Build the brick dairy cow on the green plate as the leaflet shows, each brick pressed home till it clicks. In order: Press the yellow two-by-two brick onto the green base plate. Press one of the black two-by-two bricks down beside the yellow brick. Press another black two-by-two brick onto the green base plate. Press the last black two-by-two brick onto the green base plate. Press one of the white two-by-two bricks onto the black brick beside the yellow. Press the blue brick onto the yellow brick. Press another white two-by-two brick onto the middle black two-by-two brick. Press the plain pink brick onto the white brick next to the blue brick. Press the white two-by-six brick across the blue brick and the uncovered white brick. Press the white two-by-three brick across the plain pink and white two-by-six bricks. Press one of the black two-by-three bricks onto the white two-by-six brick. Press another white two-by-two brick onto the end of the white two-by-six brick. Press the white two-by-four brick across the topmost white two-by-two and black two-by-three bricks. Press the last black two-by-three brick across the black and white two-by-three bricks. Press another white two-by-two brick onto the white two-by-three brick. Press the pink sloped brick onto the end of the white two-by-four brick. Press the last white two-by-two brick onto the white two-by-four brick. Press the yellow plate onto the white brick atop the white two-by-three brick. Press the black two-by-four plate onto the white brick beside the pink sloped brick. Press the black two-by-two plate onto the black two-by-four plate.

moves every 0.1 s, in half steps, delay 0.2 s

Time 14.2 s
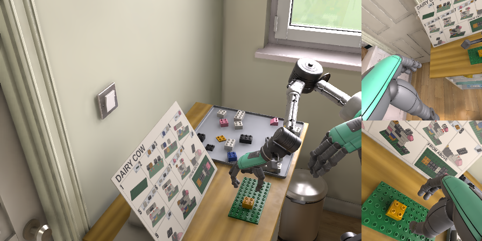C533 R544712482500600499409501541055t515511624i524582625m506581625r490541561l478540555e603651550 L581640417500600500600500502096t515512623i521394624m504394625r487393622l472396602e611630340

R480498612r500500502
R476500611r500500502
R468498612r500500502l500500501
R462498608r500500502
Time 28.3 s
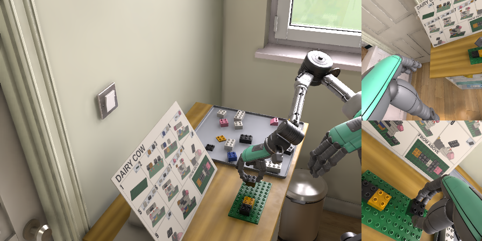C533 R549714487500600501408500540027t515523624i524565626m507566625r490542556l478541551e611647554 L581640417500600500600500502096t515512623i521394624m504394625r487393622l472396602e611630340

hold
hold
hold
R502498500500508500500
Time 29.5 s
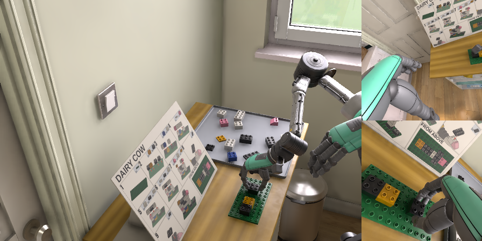C533 R551719486500600501412500547027t514523624i524565626m507566625r490542556l478541551e606646550 L581640417500600500600500502096t515512623i521394624m504394625r487393622l472396602e611630340

hold
R500510500t503520495i499488497m499492497
R500518500t504527492i498485495m499488495
R500524500t504528491r500501500l500501500
R500524500
R500524502
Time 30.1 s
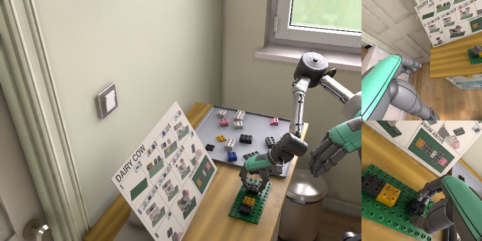C533 R551720486499600501412499547026t514524624i524564626m506565625r490542556l478541551e605646550 L582640417500600500600500502096t515512623i521394624m504394625r487393622l472396602e611630340

hold
hold
R500512502t502521495i498489497m500492498
R502504500t501507499i499496499m500497499
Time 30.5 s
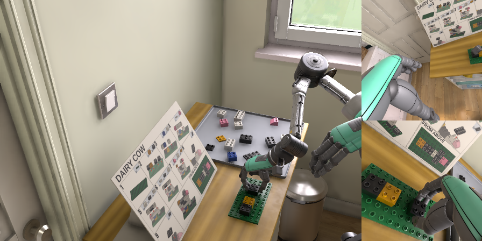C533 R551721486499600500412499547026t514524624i524564625m506565624r490543556l478542551e605646550 L582640417500600500600500502096t515512623i521394624m504394625r487393622l472396602e611630340

R502502500t500499500i500501500m500501500
R502500500t500499500i500501500
R502486500t500499500i500502500m500502500
R501468504500498500500t500498500i500502500m500502500
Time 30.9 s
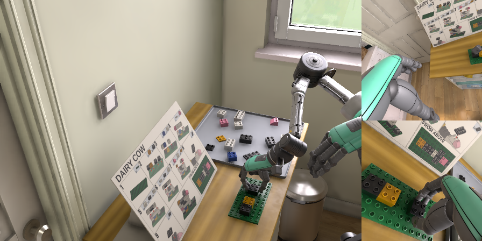C533 R551721486500600500412500547029t514522624i524565626m506566624r490543556l478542551e605646550 L581640417500600500600500502096t515512623i521394624m504394625r487393622l472396602e611630340

R496458528500492500500t500495500i500507500m500506500r500499501l500499501e537510533
R493460556500484500500t501490500i500513500m500511501r500500503l500500503
R493474572500474500500t501490500i500514500m500513501r500499504l500499504
R497484573500466500500t501495500r500497505l501498506
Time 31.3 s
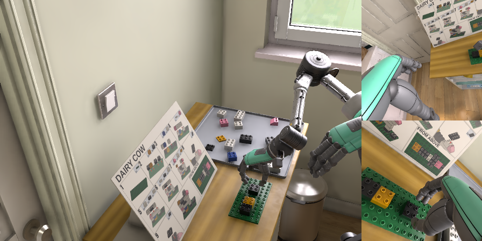C533 R550715490500600501410500544038t514518624i524571626m506571625r490542557l478541552e609646552 L581640417500600500600500502096t515512623i521394624m504394625r487393622l472396602e611630340

R503492568502462500500r500497504l501498503
R505494565502462500500r500498504l500500502
R508498561500462500500r500500502l500500502
R513500560500460500500r500500502
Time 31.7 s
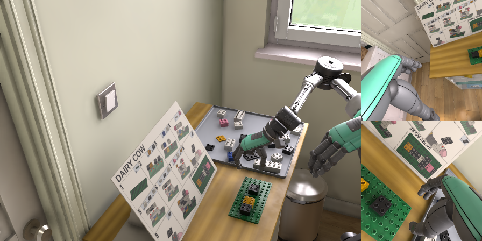C533 R550711504500600500402500521056t515511624i524582626m506582626r490540563l478540557e626657565 L581640417500600500600500502096t515512623i521394624m504394625r487393622l472396602e611630340

R519500560500460500500
R523500559502462500500r500501502
R528498556502462500500l501499501
R535500553500460498500
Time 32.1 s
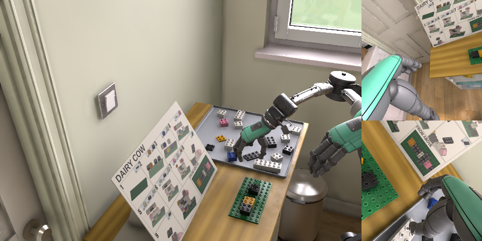C533 R553711516500600500400500494056t515511624i524582626m506582626r490539565l478540559e643674569 L581640417500600500600500502096t515512623i521394624m504394625r487393622l472396602e611630340

R540498548500460498500
R543498545500460500500e548544487
R549498538502462500500e543540483
R552500535502462499500e537536484
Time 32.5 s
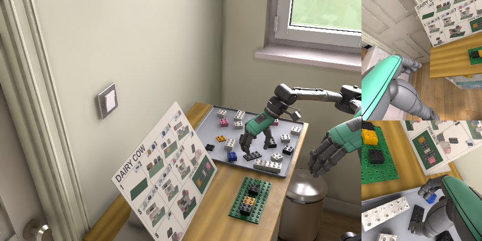C533 R560711526500600500405500467056t515511624i524582626m506582626r490540566l479539560e655688568 L581640417500600500600500502096t515512623i521394624m504394625r487393622l472396602e611630340

R553498529500460500500e531534483
R556502525500460498500e528530484
R559500522500460498500e526526484
R561502518500462498500
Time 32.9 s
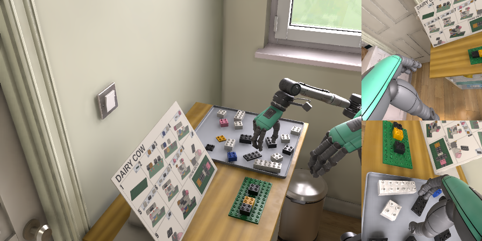C533 R571711532499600500418499443056t515511624i524582626m506582626r490540566l479539560e663696564 L581640417500600500600500502096t515512623i521394624m504394625r487393622l472396602e611630340

R568506516500466498500
R571510514500470498500
R559514510500480498500
R540518505500490498500
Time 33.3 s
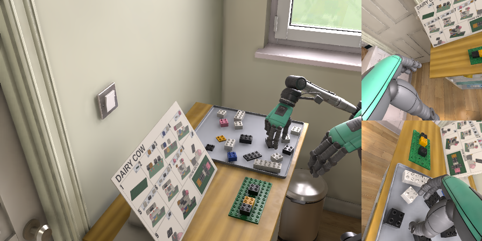C533 R583711536500600500435499424056t515511624i524582626m506582626r490540566l479539560e669702560 L581640417500600500600500502096t515512623i521394624m504394625r487393622l472396602e611629340

R518514502
hold
hold
hold
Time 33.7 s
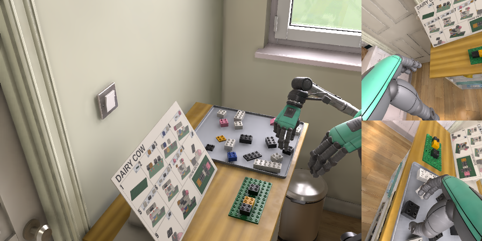C533 R590714537500600499440500420056t515511624i524582626m506582626r490540566l479539560e675707555 L581640417500600500600500502096t515512623i521394624m504394625r487393622l472396602e611629340

R500514498502500500500t500503500i500498500m500497500
R503526497t500505500i500495500m500495500
R502530499t500505500m500495500
R500526498t500505500i500495500m500495500
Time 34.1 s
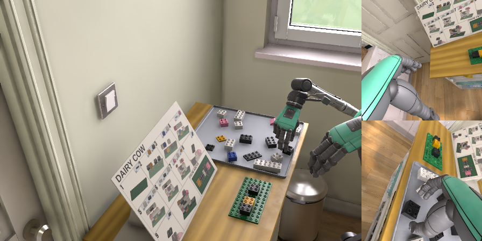C533 R590716537500600500440500420054t515512624i524581626m506580626r490540566l479539560e675707555 L581640417500600500600500502096t515512623i521394624m504394625r487393622l472396602e611629340

R500516500t500504500i500494500m500495500
Rt500504500i500494500m500495500
Rt500504500i500494500m500494500
Rt500504500i500494500m500494500
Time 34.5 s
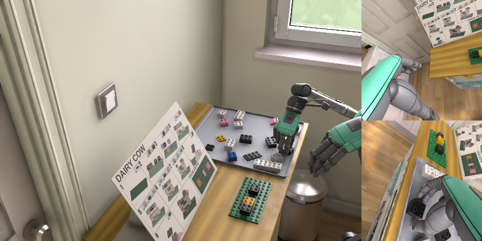C533 R591720537500600500440500420041t515518624i524574626m506574626r490540566l479539560e677708553 L581640417500600500600500502096t515512623i521394624m504394625r487393622l472396602e611629340

Rt500504500i500494500m500494500
R500496500t500504500i500494500m500494500
R500480500t499500500i500494500m500494500
R494464499t500504499i500498499m500499499r500500499l500500499e486484517
